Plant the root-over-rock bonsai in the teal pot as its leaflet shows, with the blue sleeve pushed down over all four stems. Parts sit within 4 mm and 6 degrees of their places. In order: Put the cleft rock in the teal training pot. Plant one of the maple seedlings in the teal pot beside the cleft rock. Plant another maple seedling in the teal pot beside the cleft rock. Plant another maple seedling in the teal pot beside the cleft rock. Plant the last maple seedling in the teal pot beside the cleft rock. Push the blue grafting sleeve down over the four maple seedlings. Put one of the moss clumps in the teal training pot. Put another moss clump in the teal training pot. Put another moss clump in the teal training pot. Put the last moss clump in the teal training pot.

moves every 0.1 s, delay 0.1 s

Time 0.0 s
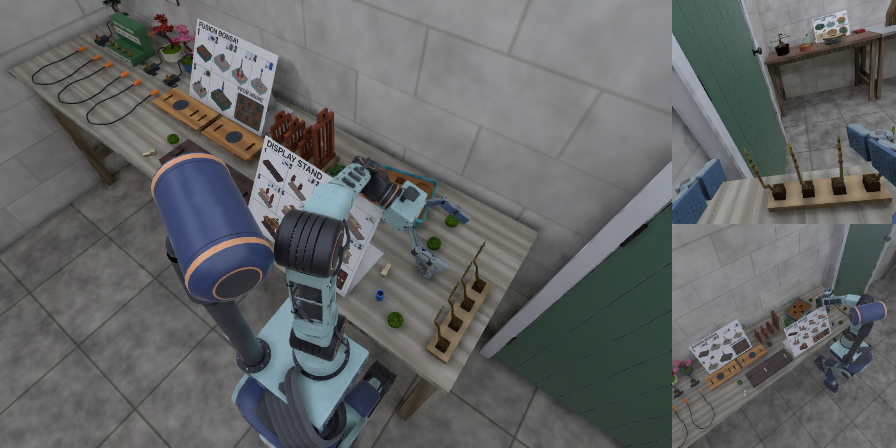C555 R570690368582534453450500413138e489624328

hold
R500498500
R500494500e500494500
R500489500e500488501
R500484500e500482501
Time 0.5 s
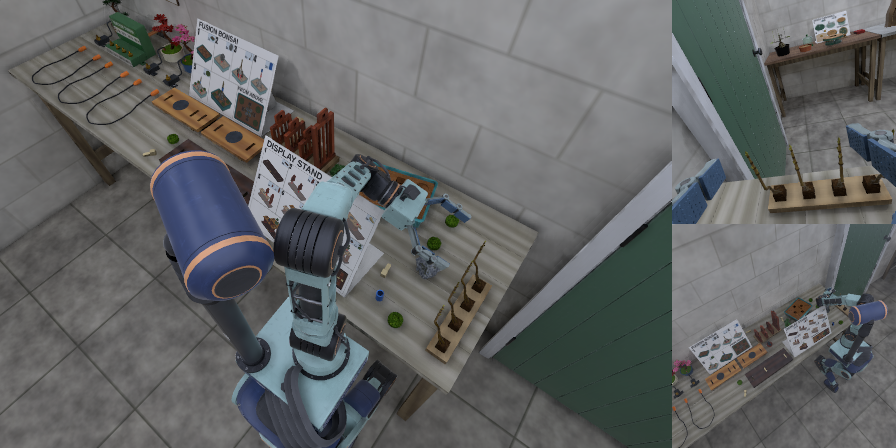C555 R570688368582534453450500413138e489623328

R500479500e500480499
R500474500e499479497
R500475500e499479498
R500478500e500479500
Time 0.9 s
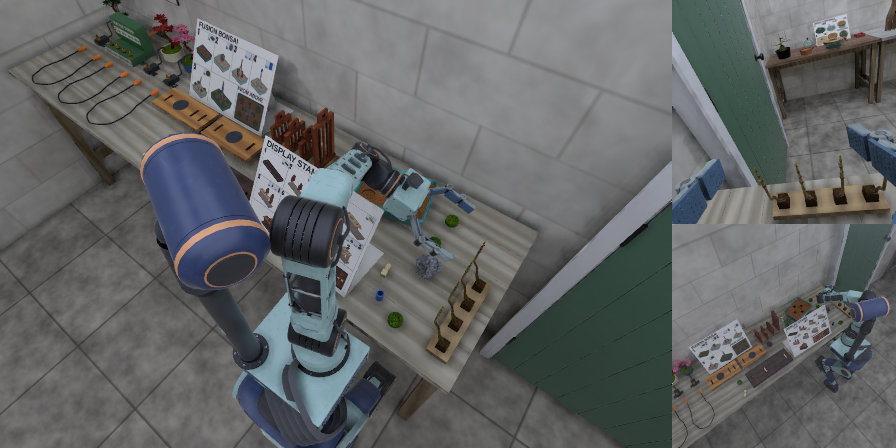C555 R570678368582534453450500413138e489615327

R500480500e500479500
R500480500e500479500
R500479500e500480500
R500480500e500480500
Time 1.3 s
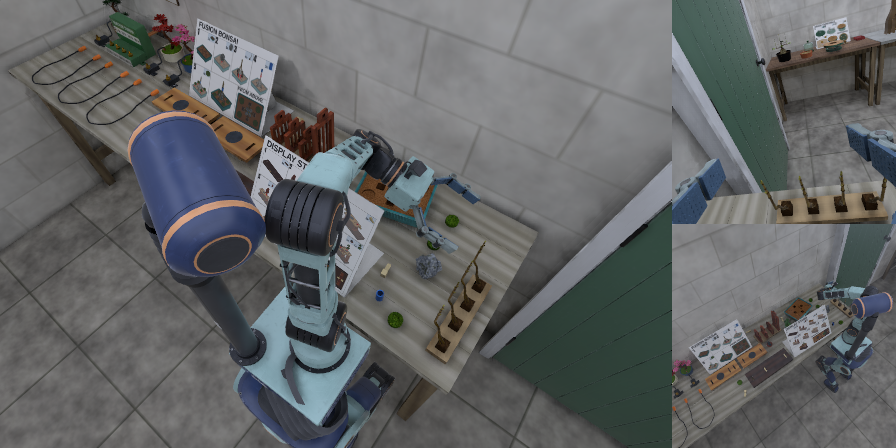C555 R569669368582534453450500413138e489606327

R500481500e500480500
R500480500e500480500
R500481500e500480501
R500480500e501479501
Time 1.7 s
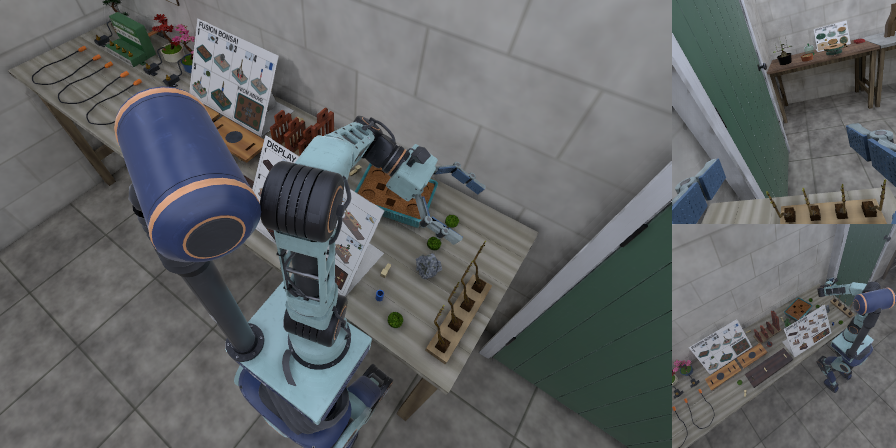C555 R569660368582534453450500413138e489597327

R500479500e501479500
R500479500e500479500
R500479500e500479500
R500479500e500479500
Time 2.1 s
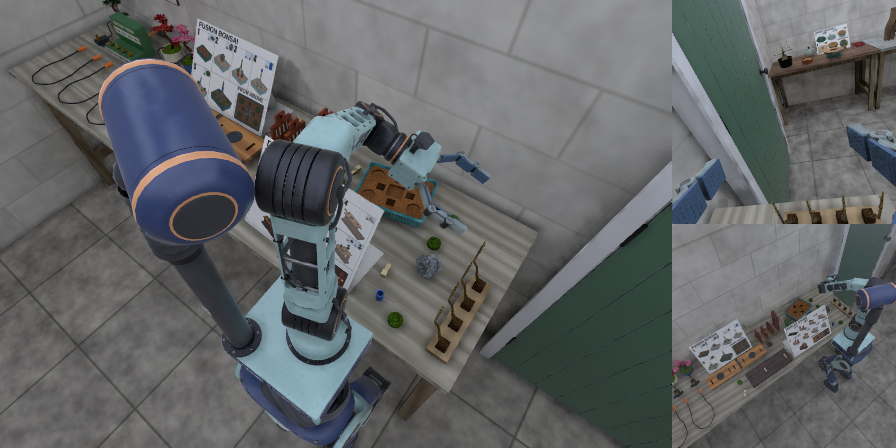C555 R569651368582534453450500413138e489588327

R500481500e500480501
R500484500e500480502
R500489500e501483503
hold
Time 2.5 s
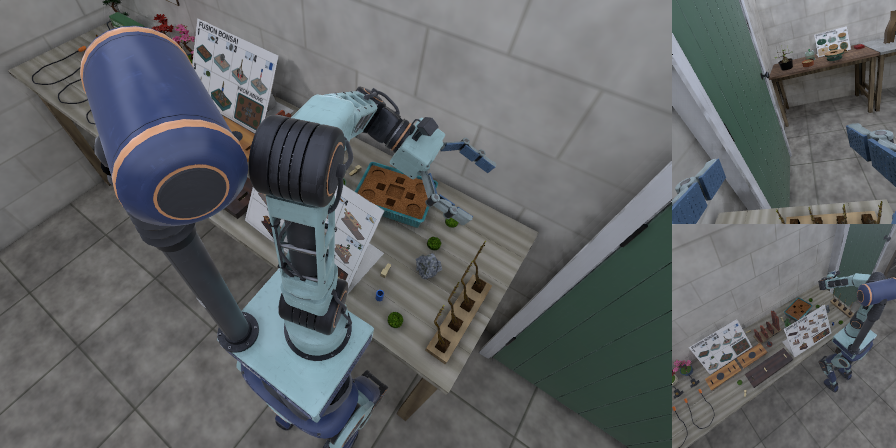C555 R569644368582534453450500413138e489579328

hold
hold
hold
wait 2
R501500501
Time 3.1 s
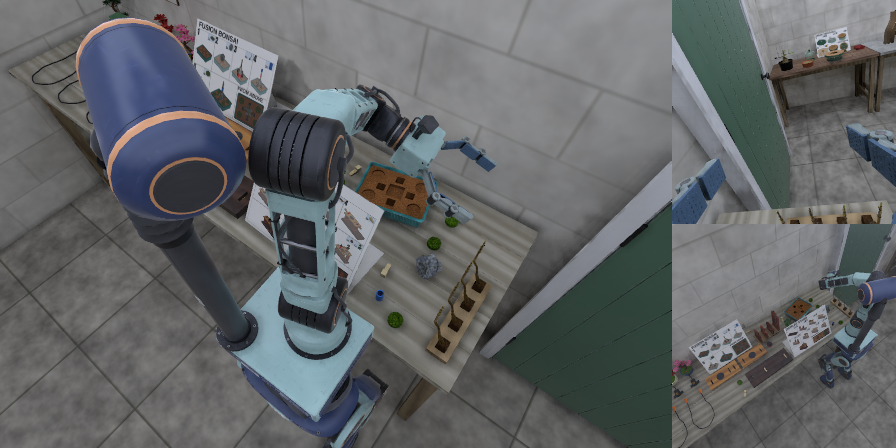C555 R569643368582534453450500413138e489577328

R503503502500499501500
R506508503500498503500
R509514504501498504500
R511519506501497505500
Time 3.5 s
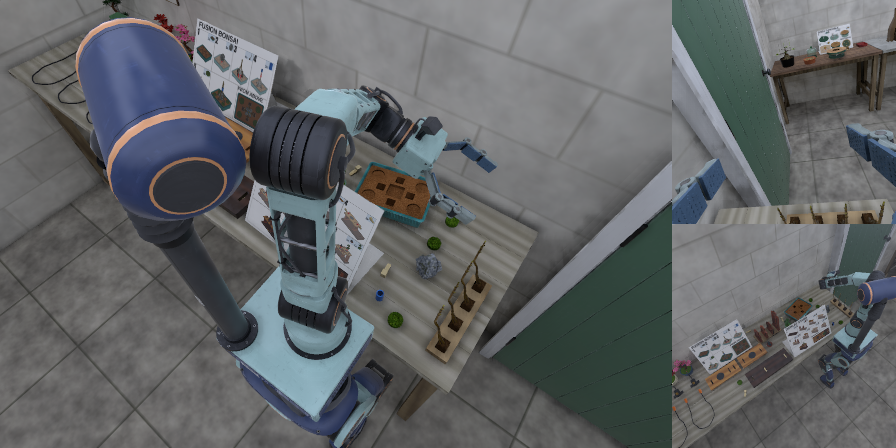C555 R571645369582536455452499412138e489577329

R514523508501495506500
R516526509502494507500
R518529510502494508500
R519532511502493509500
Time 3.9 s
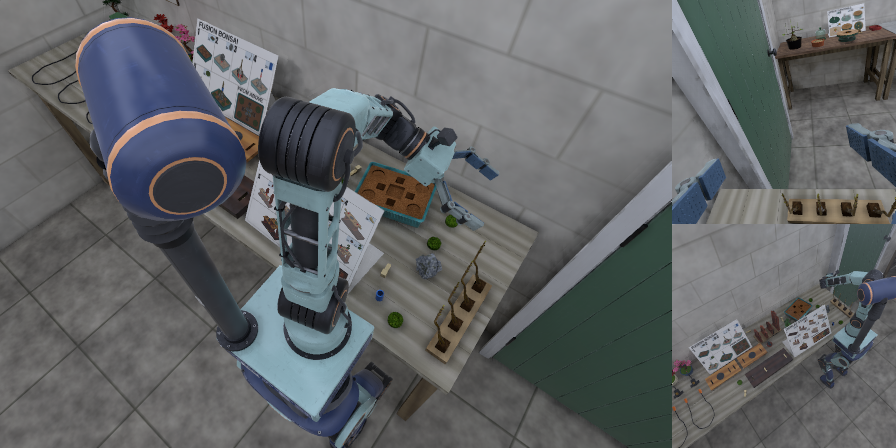C555 R578656373580545461458496409138e491577332

R520534512503492509500e503501513
R520533511503491509500e500501514
R521535513504490509500e500502516
R521533512504490508500e500503516
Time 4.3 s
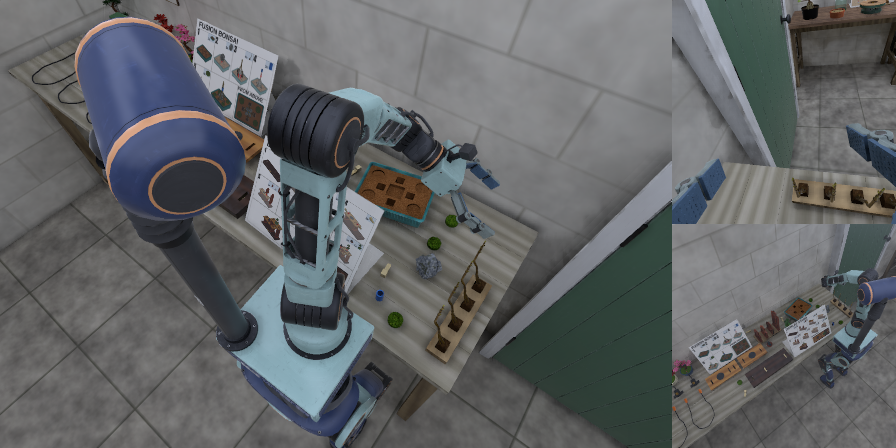C555 R587671378577556471469494405138e494578339

R519527510505490507500e498503514
R518523510506489506500e496503514
R518518510506489505500e495503514
R517513510506488504500e494504514
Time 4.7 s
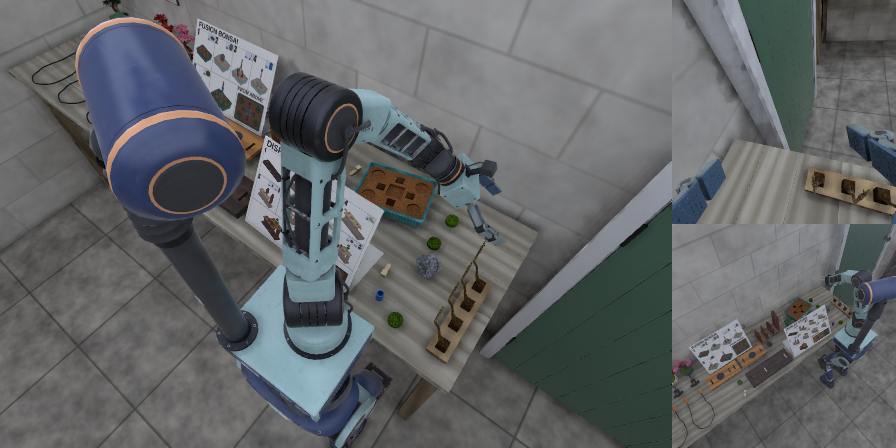C555 R595683382574565486484498401138e493579347

R516506510506488502500e492504513
R515500509506489501500e490505514
R512500508505489500500e487507521
R510501506502488499500e483512530
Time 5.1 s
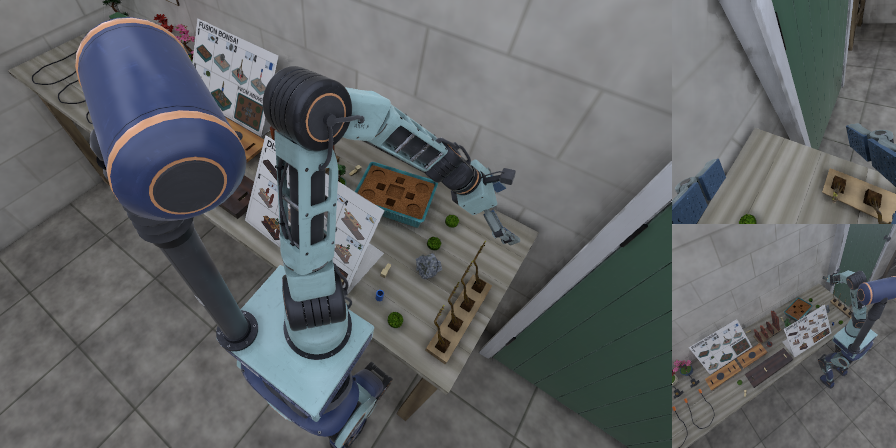C555 R602685386573568504500506400138e490581354

R507499503500487498500e480516535
R505493503499487497500e479517534
R501490503498488497500e480518531
R499487505499488496500e480518527
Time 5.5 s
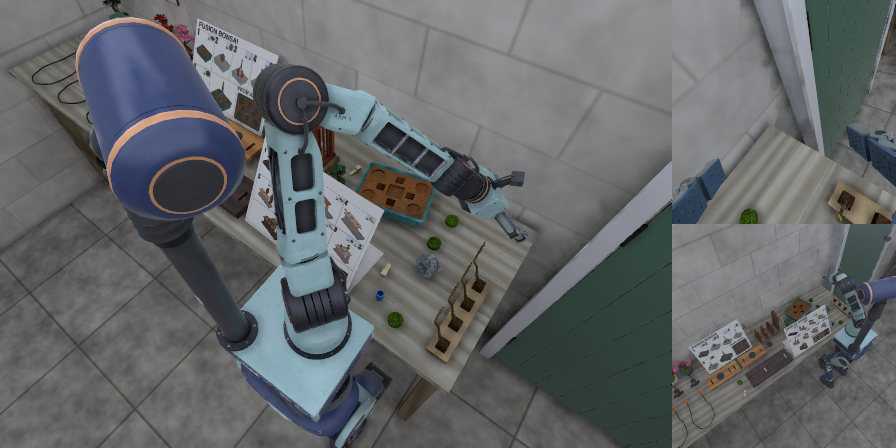C555 R605684387572567518520505402138e483587367

R498485506499489496500e482518523
R497484506499490496500e484516520
R495485506499491496500e485514516
R495486505500493496500e487513513
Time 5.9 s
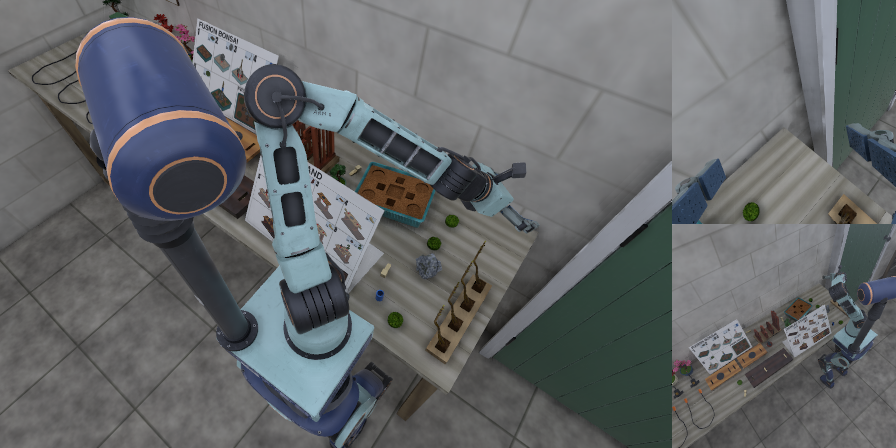C555 R603678390572563529536502407138e475594377

R495488505500494497500e490510510
R497491504500496498500e493507507
R498495503500498499500e496504504
Re499502502
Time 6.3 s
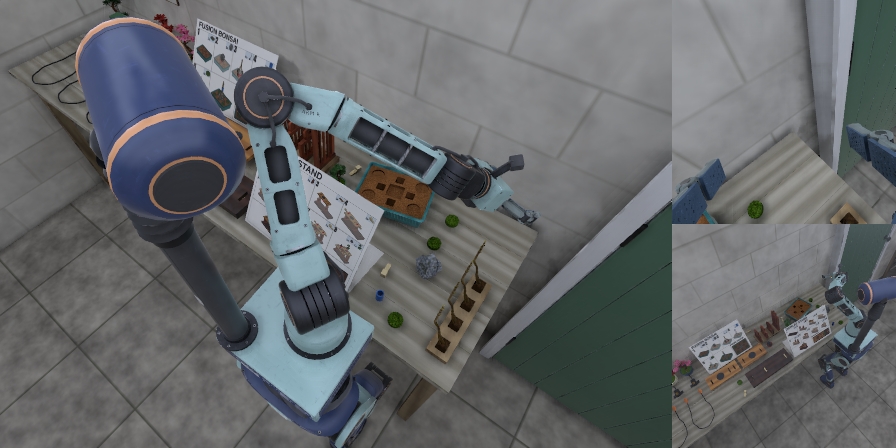C555 R601673391572560534543500410138e470599381

hold
hold
R492504499499500501460
R484510498498500504460
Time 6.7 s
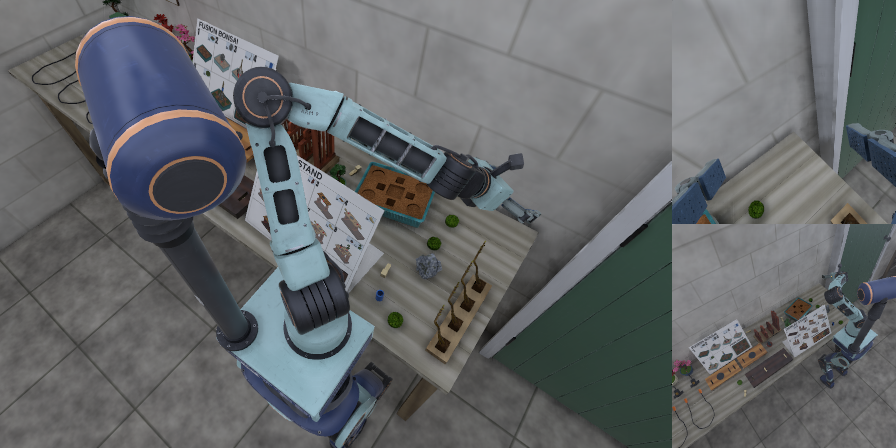C555 R601673391572561534543500410138e470599382

R480514498496500510460
R480516498494500514460
R480517497492501516460e500502502
R478520497491501517471e501511514
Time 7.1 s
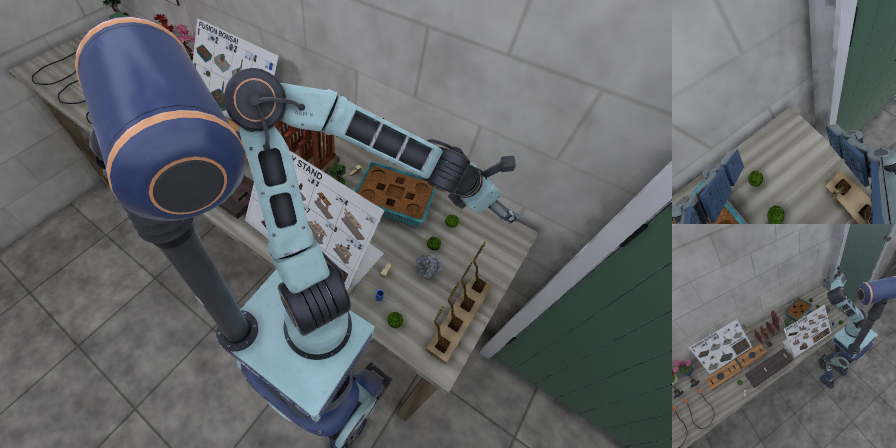C555 R592680391561573530543501410096e467597378

R476525495492502517500
R473530493493502517500
R471535493493502515500
R470540492494502512500
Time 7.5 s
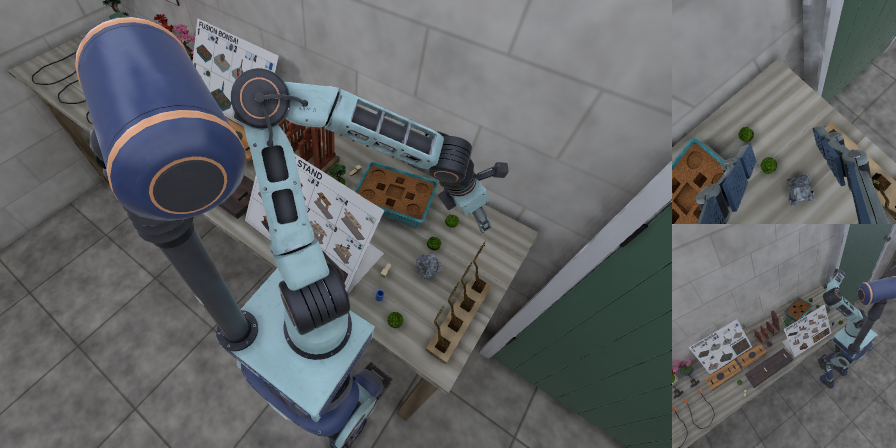C555 R581691388542589519540500408075e468601383

R471544492497502508500
R473546491498502505500
R478547491499502503500e502508509
R482546492499502501500
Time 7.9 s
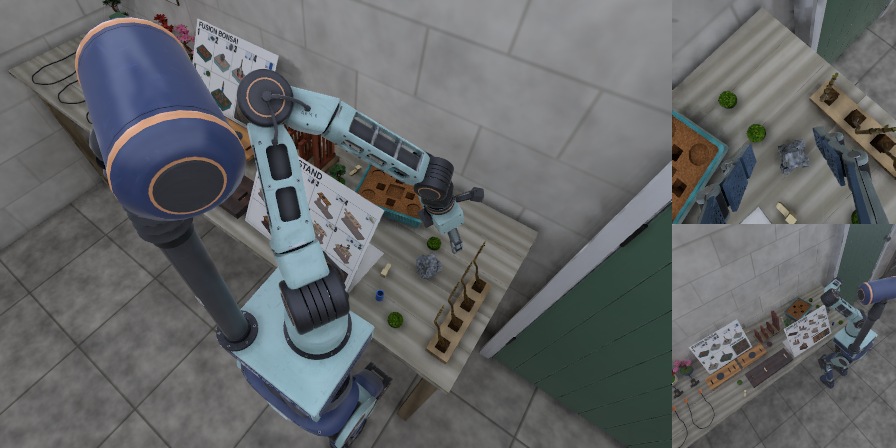C555 R569711385533594513537500407075e468604387

R490537495
R496525498
R499512499
R500504500
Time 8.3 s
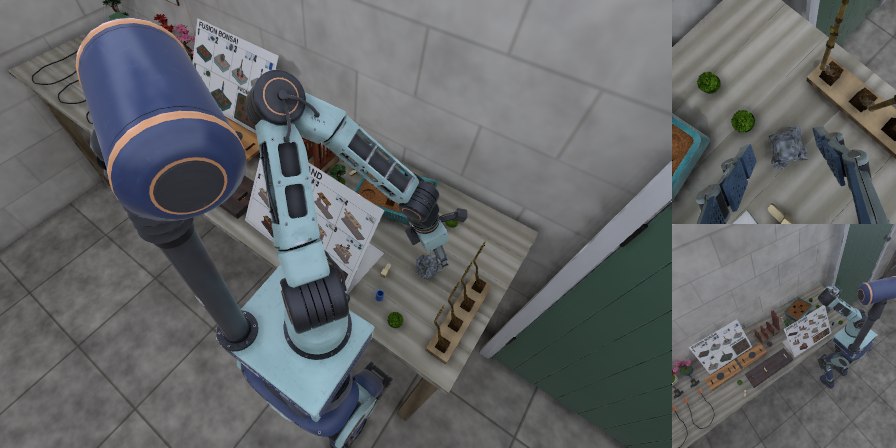C555 R565725383532594512536499407075e472608391

hold
hold
hold
hold
R500503501499500503500
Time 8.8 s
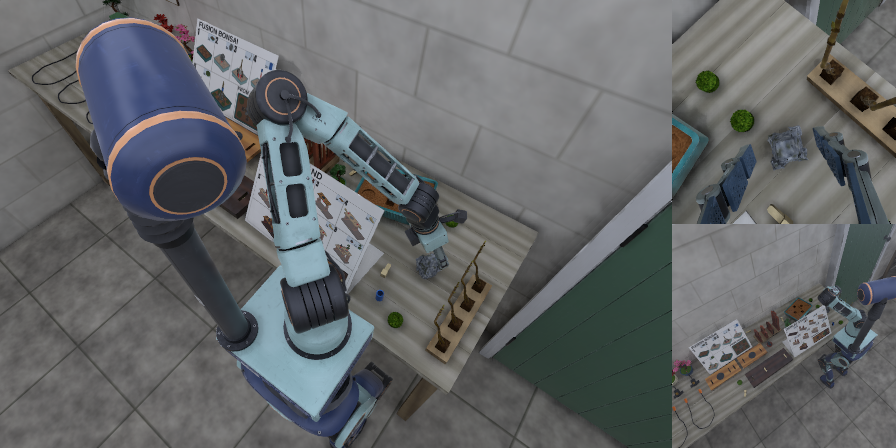C555 R565725383532594512536500407075e473608392

R500508502498500507500
R500515502497499510500
R500519502496499510500
R500520501497499507500
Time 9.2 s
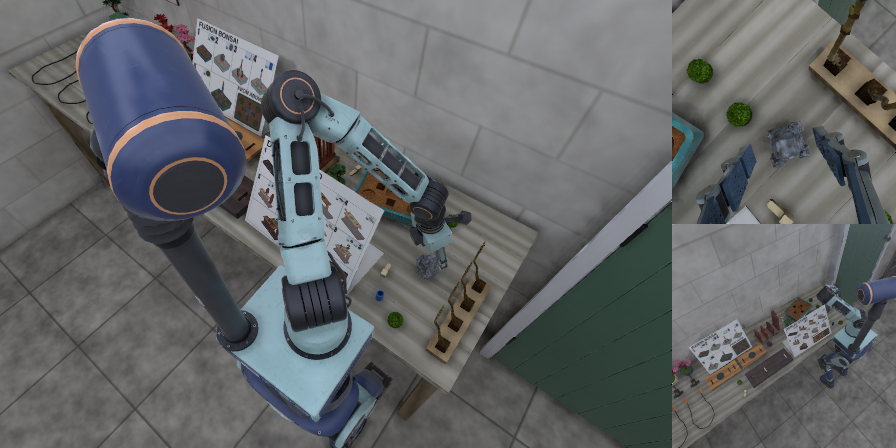C555 R565730384522597509537500407075e479610394

R500519500498500504500
R500518499500500502500e511513510
R500519500e510512509
R500519500500500500500
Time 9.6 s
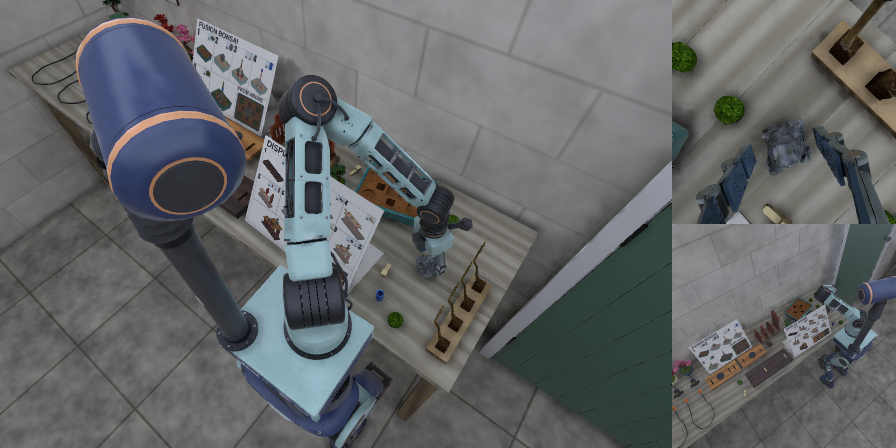C555 R565739384516599507537500407075e486617399

R500516499
R499509500
R500503500
hold
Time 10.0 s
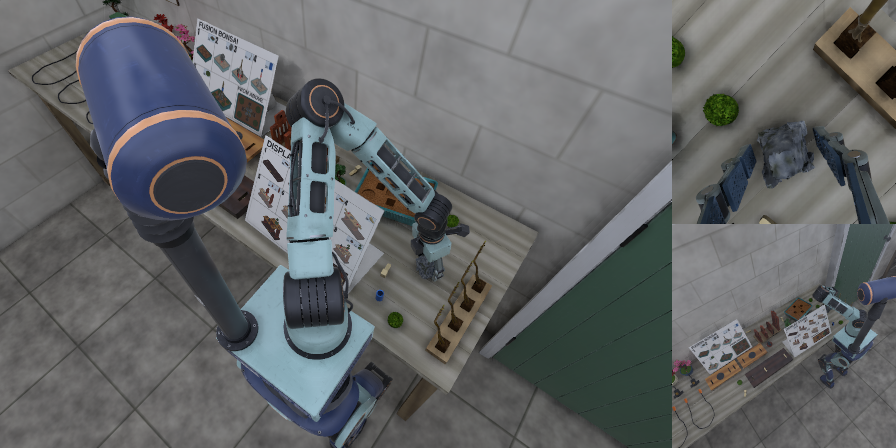C555 R565744384516599507537500407075e489620402

hold
R500500500500500500460
R500500500500500500460
R500500500500500500460
R500500500500500500460
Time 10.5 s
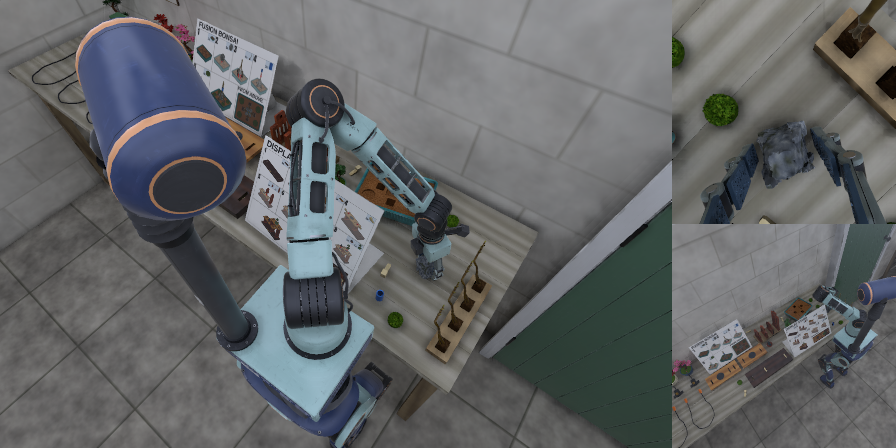C555 R565744384516598507537500407063e489620402

R500500500500500500490
R500500500500500500490
R500500500500500500490
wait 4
R499490500
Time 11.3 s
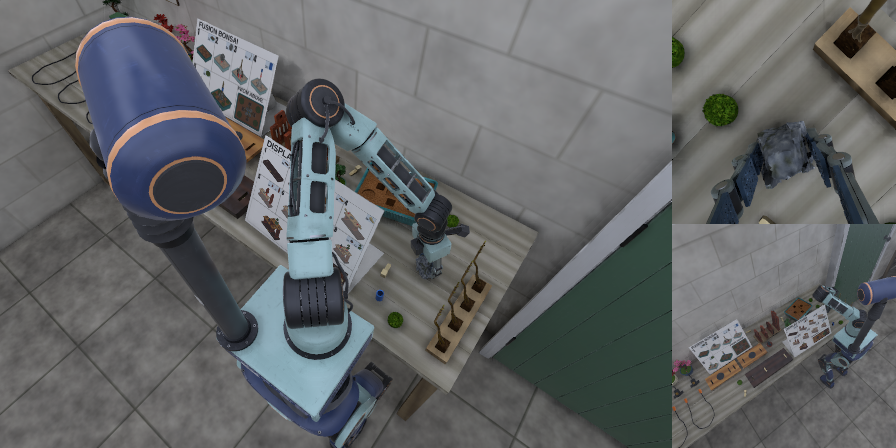C555 R565744384516598507537500407054e489620402

R499480502500501500500
R499472507500506500500e481488492
R498468513500512500500e474493493
R497472516500516500500
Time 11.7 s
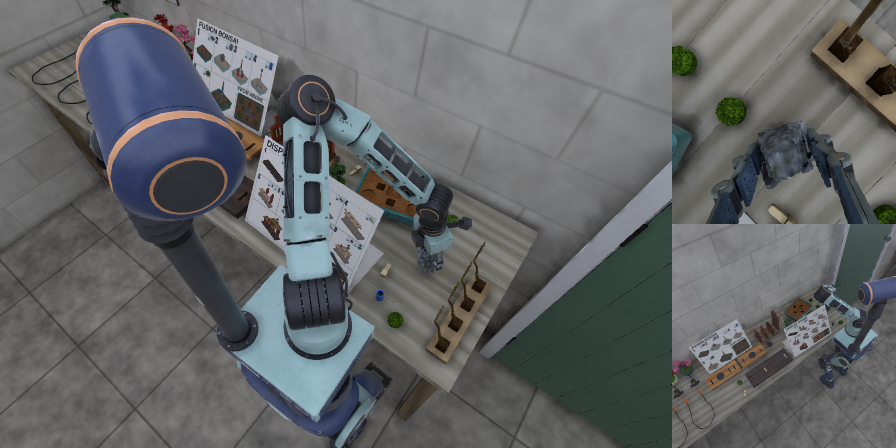C555 R565735386516599506531500405054e485617399

R498479515500518500500
R499484515500518500500
R498484516501518500500
R497485517501518500500
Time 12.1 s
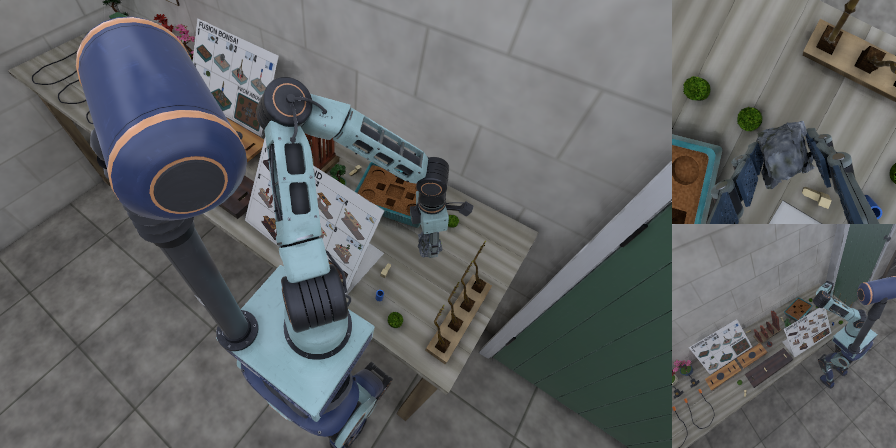C555 R564726393517599501505500400054e474617399

R498486517500519500500
R498486517500519500500e487517507
R497487518500518500500e489516506
R497487518501518500500
